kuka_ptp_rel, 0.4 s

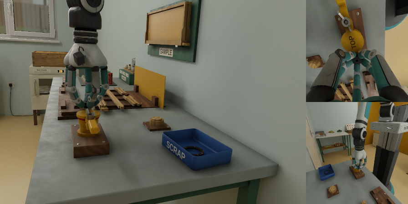R joints -19 46 114 -1 20 -87, 494 146 101, 0 -1 -100, -28 96 0, 21, tips 0 -18 147, 17 -5 146, 11 15 147, -11 15 146, -17 -6 146. Torso joints 888. Base. Camera 371 -467 257, 45 86 -24, 89 -45 6

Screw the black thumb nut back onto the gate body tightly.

PTP_REL {A1 0.07, A2 0.04, A3 -0.05, A4 0.53, A5 0.10, A6 45.72}
GRIP(5.9)
